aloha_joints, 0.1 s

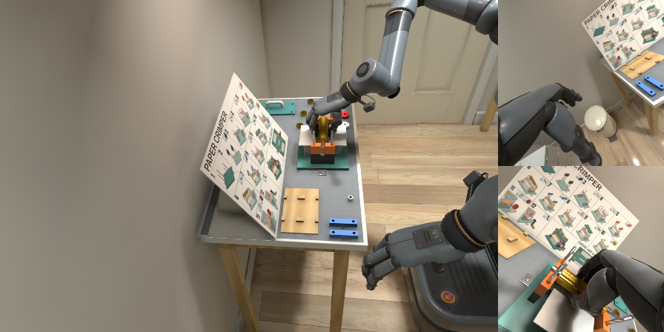R joints 91 64 -103 122 39 -62 100, 595 -99 890, 12 -2 -99, 99 -4 12, 24, tips 16 26 123, 25 67 124, 6 67 124, -14 67 121. L joints -25 87 38 105 -92 67 -172, 479 426 998, 0 0 -100, -100 -1 0, 96, tips 17 13 122, 29 -106 123, 6 -107 125, -18 -107 121. Torso joints 568. Base. Camera 641 777 1609, 17 -70 -69, -99 -10 -14
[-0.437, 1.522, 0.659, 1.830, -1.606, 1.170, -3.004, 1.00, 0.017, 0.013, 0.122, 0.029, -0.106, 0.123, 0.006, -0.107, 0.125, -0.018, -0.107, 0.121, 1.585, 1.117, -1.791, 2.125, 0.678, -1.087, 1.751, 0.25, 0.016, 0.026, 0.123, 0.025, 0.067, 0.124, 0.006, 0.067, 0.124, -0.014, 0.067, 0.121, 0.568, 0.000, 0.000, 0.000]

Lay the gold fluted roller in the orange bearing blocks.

[-0.437, 1.522, 0.658, 1.830, -1.606, 1.170, -3.004, 1.00, 0.017, 0.013, 0.122, 0.029, -0.106, 0.123, 0.006, -0.107, 0.125, -0.018, -0.107, 0.121, 1.584, 1.119, -1.791, 2.125, 0.677, -1.086, 1.750, 0.11, 0.017, 0.026, 0.123, 0.025, 0.066, 0.125, 0.006, 0.066, 0.124, -0.014, 0.066, 0.121, 0.568, 0.000, 0.000, 0.000]
